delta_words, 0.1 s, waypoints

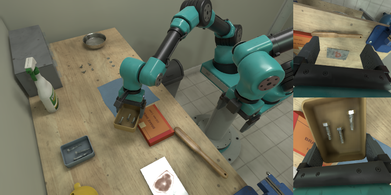R -54 641 478, -8 96 -28, -97 -1 26, 89. L 298 509 365, 0 100 0, 51 0 -86, 94. Camera 732, 2 76 65, 100 -2 0

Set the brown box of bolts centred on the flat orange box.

R right 30 ccw 13 close 2 L right 0
